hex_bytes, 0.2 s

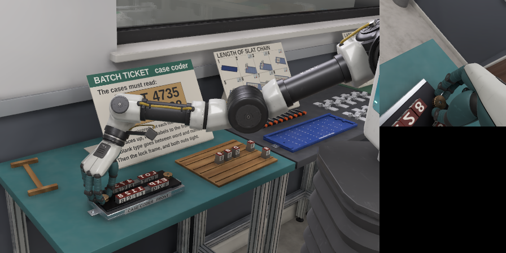R -193 595 945, 0 100 1, -55 1 -84, 19, tips 14 27 125, 24 61 126, 6 63 126, -10 40 66, -21 39 60. Base. Camera 637, 2 38 92, 100 -5 0

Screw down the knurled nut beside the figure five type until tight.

800800800800800800FAA82993476B7E87657B67F07677B57FF8007E580C7FF7E2800800800
